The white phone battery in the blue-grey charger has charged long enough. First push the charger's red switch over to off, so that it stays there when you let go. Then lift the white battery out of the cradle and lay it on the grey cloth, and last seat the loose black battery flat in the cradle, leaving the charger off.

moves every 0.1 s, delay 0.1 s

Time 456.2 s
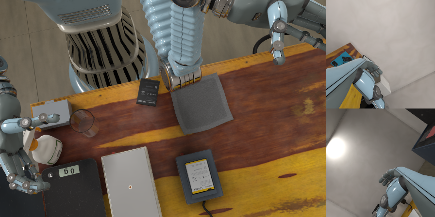C575 R444656271599488488488504401108t516523626i525655627m507655627r489656622l472656603e356611334 L564621309526492404404487475108t516477626i525345627m507345627r489344622l472344603e512695329

hold
Li499500500m500502500
Li497500500m499522502r500512503l500503502
Li494500500m498556491r499548501l502530515
Li493500500m500573472r500579478l507571508
Li494500500m502561455r501576450l509588473
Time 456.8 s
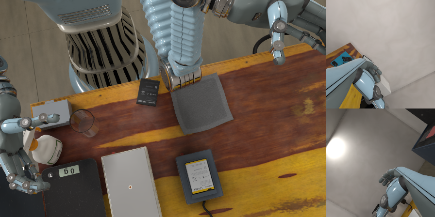C575 R444656271599488488488504401108t516523626i525655627m507655627r489656622l472656603e356611334 L564621309526492404404487475089t516477626i519345627m505399619r488392622l475377618e512695329

Lr501544452l504562447
Lr501514471l502525455
Lt500501500m500503494l501503478
Lt500501499r501501497l502500497
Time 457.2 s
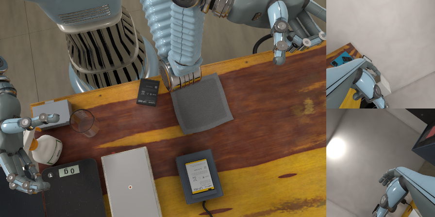C575 R444656271599488488488504401108t516523626i525655627m507655627r489656622l472656603e356611334 L564621309526492404404487475073t516477627i516345627m507431583r490436574l479440567e512695329

Lt500500499r501501498l502500497
Lt500499500
L500499496502501498500
L499499489507504495500l501499498
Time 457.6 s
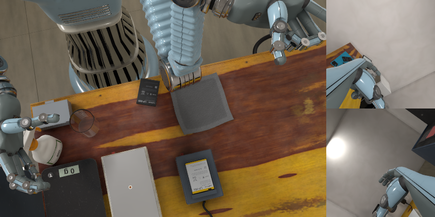C575 R444656271599488488488504401108t516523626i525655627m507655627r489656622l472656603e356611334 L564621308525493403404488476072t516477626i516345627m507431582r491437572l480440564e512695329

L498500481512506492500
L497501473516508489500
L495504466520511485500
L493509459524515482500
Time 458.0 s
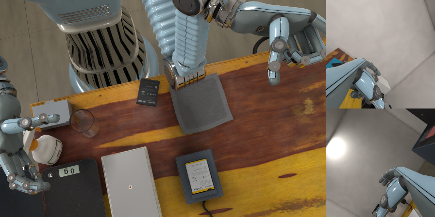C575 R444656271599488488488504401108t516523626i525655627m507655627r489656622l472656603e356611334 L562623296513514402401509488073t516477626i516345627m507431582r491437572l480439563e516697331

L492515455527517480500
L490523452529520478500
L488532451530523476500
L487541453530525475500
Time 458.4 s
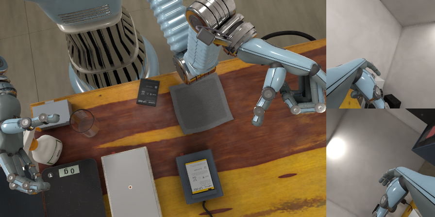C575 R444656271599488488488504401108t516523626i525655627m507655627r489656622l472656603e356611334 L557635275497554416412538528073t516477626i516345627m507431582r491437572l480439563e524700338

L486549458530528476500
L486556465529530477500
L487561474525532478500
L488563483522533481500
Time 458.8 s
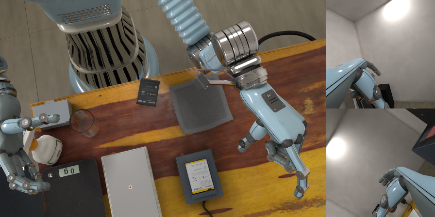C575 R444656270599488488488504401108t516523626i525655627m507655627r489656622l472656603e356611334 L551661261493587451451540578073t516477626i516345627m507431582r491437572l480439563e534703348

L490561492519533485500e523503528
L493557500514533488500e523501529
R500499501 L496552507510531491500e520501529
L499545512506528494500e518500527
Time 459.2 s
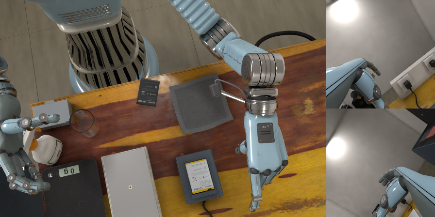C575 R444656271599488488488504401108t516523626i525655627m507655627r489656622l472656603e356611334 L548687261494597477502524597073t516477626i516345627m507431582r491437572l480439563e543704360

L502537514502524497500e517498526
L506530515499521499500e515497525
L509524516497517501500e513496523
L511518515496513502500e512495520
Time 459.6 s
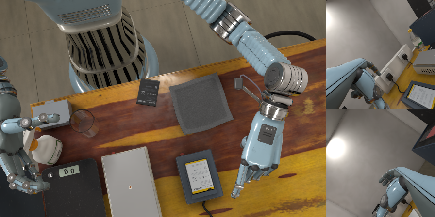C575 R444655271599488488488504401108t516523626i525655627m507655627r489656622l472656603e356611334 L550701268490597479534523591073t516477626i516345627m507431582r491437572l480439563e550703371

L512513513495510502500e510495518
L512509512495507501500e508495515
L512505510495504501500e506496512
L511504507496503501500e505496510
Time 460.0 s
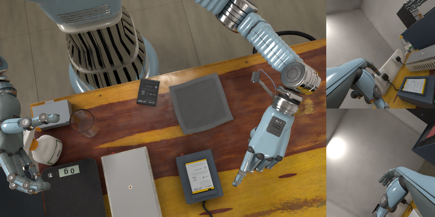C575 R444655271599488488488504401108t516523626i525655627m507655627r489656622l472656603e356611334 L555706273485595473543531585073t516477626i516345627m507431582r491437572l480439563e553701378

L508502505497502501500e504497506
L504501503e502499504
L502500502499500500500e501499502
hold
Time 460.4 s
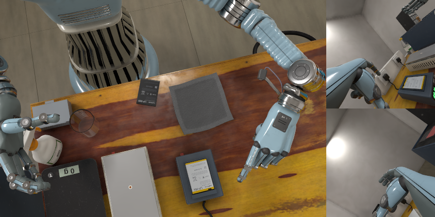C575 R444655271599488488488504401108t516523626i525655627m507655627r489656622l472656603e356611334 L557706274484594470545534583073t516477626i516345627m507431582r491437572l480439563e555700380

hold
hold
L495501501500503498500
L489503504499506495500
L481507508498512491500
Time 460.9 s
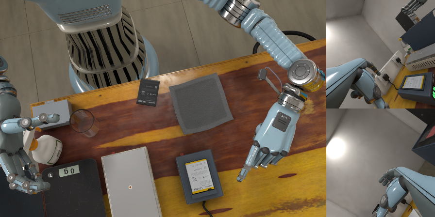C575 R444655271599488488488504401108t516523626i525655627m507655627r489656622l472656603e356611334 L556707274485594470548534581073t516477626i516345627m507431582r491437572l480439563e554700380

L474511511497518486500
L468513513496521484500
L466514514496522483500
L466515515496523482500
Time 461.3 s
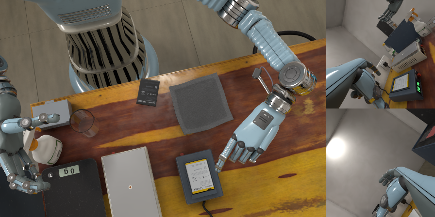C575 R444655271599488488488504401108t516523626i525655627m507655627r489656622l472656603e356611334 L544712279497594467574524563073t516477626i516345627m507431582r491437572l480439563e554702380

L466517514495524482500
L469520511494524483500
L474524508492523484500
L481527505491522487500
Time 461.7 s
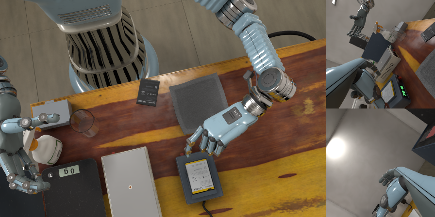C575 R444655271599488488488504401108t516523626i525655627m507655627r489656622l472656603e356611334 L531720284510590457595504530073t516477626i516345627m507431582r491437572l480439563e552704379

L486527502491519489500
L491521500493514492500
L495513500496509495500
L498505500
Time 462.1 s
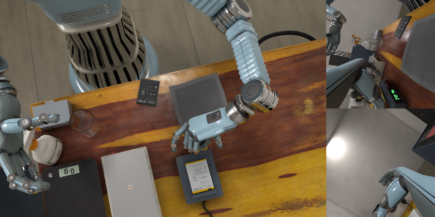C575 R444656271599488488488504401108t516523626i525655627m507655627r489656622l472656603e356611334 L525731284511582444599490505073t516477626i516345627m507431582r491437572l480439563e550706377

hold
L500500501500500500500
hold
L500500500
L501503499
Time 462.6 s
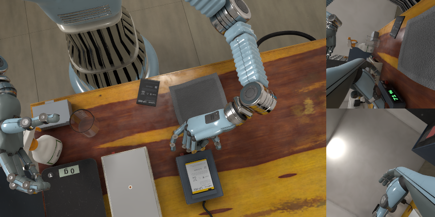C575 R444655271599488488488504401108t516523626i525655627m507655627r489656622l472656603e356611334 L525731284510582443599489503073t516477626i516345627m507431582r491437572l480439563e550706377

L501507498
L502512497
L503515495499500500500
L503512494
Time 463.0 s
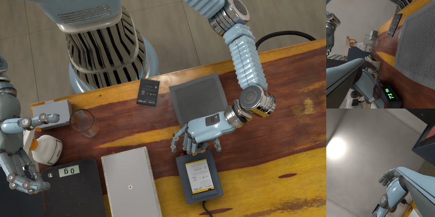C575 R444655271599488488488504401108t516523626i525655627m507655627r489656622l472656603e356611334 L526737282510582443599490503073t516477626i516345627m507431582r491437572l480439563e548708376

L501507495
L500502497
hold
hold
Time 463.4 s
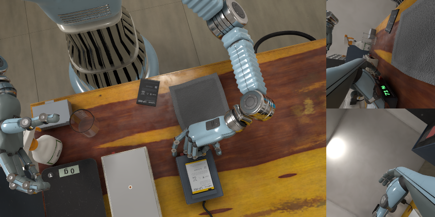C575 R444655271599488488488504401108t516523626i525655627m507655627r489656622l472656603e356611334 L526738281510581443599490503073t516477626i516345627m507431582r491437572l480439563e547708375

Lt500495500i500506500
Lt500491502i500512500
Lt500490501i500512500
Lt500490500i500511500
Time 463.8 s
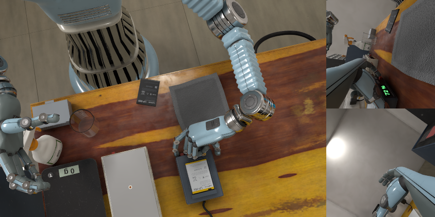C575 R444655271599488488488504401108t516523626i525655627m507655627r489656622l472656603e356611334 L526738281510581443599490503060t516470628i516355627m507431582r491437572l480439563e548708375

Lt500494499i500499500
hold
Lt500498503i501507502m500500499
Lt500491501i501521503m500501496r500500497l500500497
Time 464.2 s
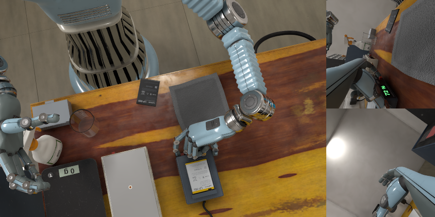C575 R444655271599488488488504401108t516523626i525655627m507655627r489656622l472656603e356611334 L526738281510581443599490503058t516467629i516354627m507431582r491437572l480439563e548708375

Lt501481500i502533502r500501496l501500496
Lt501479499i502534501m500501496
L499501500t501479501i501529500m500501496r500500496l501500496
Lt501481502i501529499m500501496r500500496
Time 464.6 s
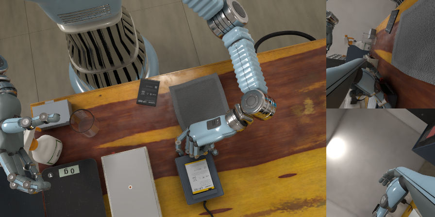C575 R444655271599488488488504401108t516523626i525655627m507655627r489656622l472656603e356611334 L527738281511581443599489503049t516463628i517362628m507432577r491438567l480439559e548708375

Lt501480502m500501496l501500497
Lm500501496r499500496l501500497
hold
Lm501500496r499500496l500500497
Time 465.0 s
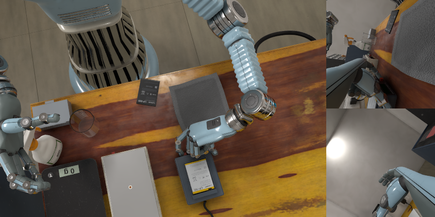C575 R444655271599488488488504401108t516523626i525655627m507655627r489656622l472656603e356611334 L527738281511581443599489503048t515462628i516363628m507433572r491438563l479439555e548708375

hold
Lm500500496r500499497l500499497
R500500500
Lt501486501i501522501m500499498
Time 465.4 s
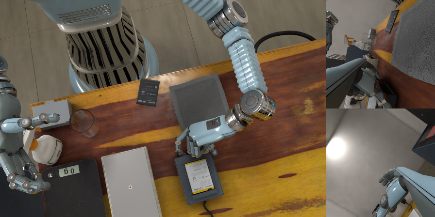C575 R444655271599488488488504401108t516523626i525655627m507655627r489656622l472656603e356611334 L526738281511581443599489503048t515462628i516362628m507433568r491438559l478438552e548708375

Lt500495501i500508501m500500501r500500501l500501501
R500500500 Lt500501501i500499500r500501501
L500501502t500502500i500497500
L500499504t501506499i501496500
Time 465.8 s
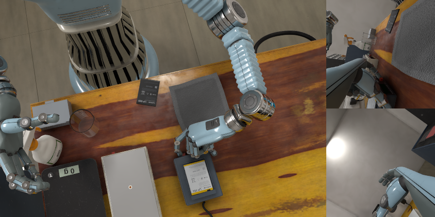C575 R443656271599488488488504401108t516523626i525655627m507655627r489656622l472656603e356611334 L526738281511581443599489503050t515463629i515360628m507433569r491439560l478439553e548708375

L500494507t501511497i501490500m500499506r500500503l501500504
L499487507t501504500i501502500m500498512r499498511l502500509
L497477505501495502500t500489502i501518501m500499508r499498508l502500506
L495470503503490505500t500493500i500502499m500498507r499498508l501500506
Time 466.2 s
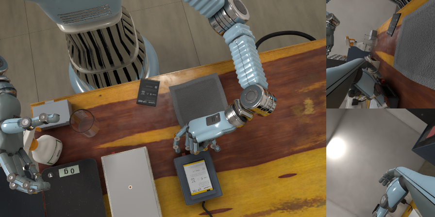C575 R444656271599488488488504401108t516523626i525655627m507655627r489656622l472656603e356611334 L526732284511582444599491506055t516468628i516361629m507432579r491438568l479439560e549707378

L496476499504482508500t500488499i500507499
L498486496505474511500
L500491495506471513500t500495498i500509499r500500501
L500491495506471513500i500504500
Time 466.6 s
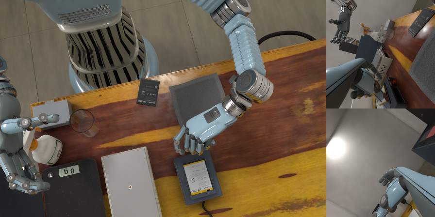C575 R444656271599488488488504401108t516523626i525655627m507655627r489656622l472656603e356611334 L525725283517588456591503541041t516457628i516368628m507430582r490437572l479439563e550709384

L500491495506471513500t500496500i500503500
L499492495505470513500t500495500
L500494495504470513500t500495500m500501500
L500495495503471513500t500499500i500501500
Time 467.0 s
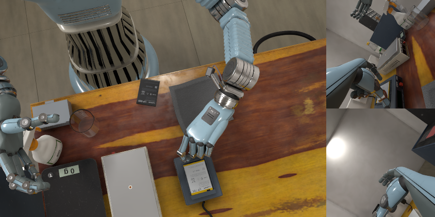C575 R444656271599488488488504401108t516523626i525655627m507655627r489656622l472656603e356611334 L525722281515594471561514578036t516453628i516371628m507430582r490437572l479439563e549712390

L500496494501471513500t500499500i500503500m500501497r500500497l501500498
L500498495500470514500t500499500i500502500m500501499r500500499l501500499e477525499
L500499495500470514500t500497500i500502500m500501497r500500497l501500497e470529494
L500501495499470513500t500498500i500498500m500501501r500500502l501500501
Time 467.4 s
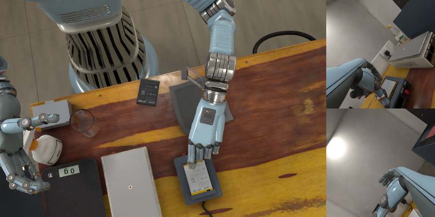C575 R444656271599488488488504401108t516523626i525655627m507655627r489656622l472656603e356611334 L525721279506597477517522596034t517452628i516373627m507431581r491437570l479439562e539722389

L499501495499470512500
L499501495499470513500
L499501495499470513500
L499502496500470512500
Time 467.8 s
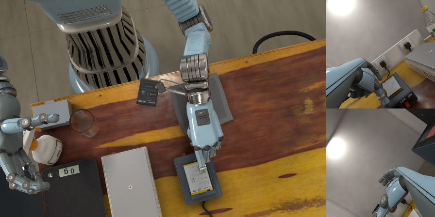C575 R444656271599488488488504401108t516523626i525655627m507655627r489656622l472656603e356611334 L525721277497597475468522592034t517451628i516371627m507431582r491437572l479440563e522732382

L498503496499469510500
L498503496499469509500t499500500
L498504496499469508500e476498473
L497505496499468507500e493491472
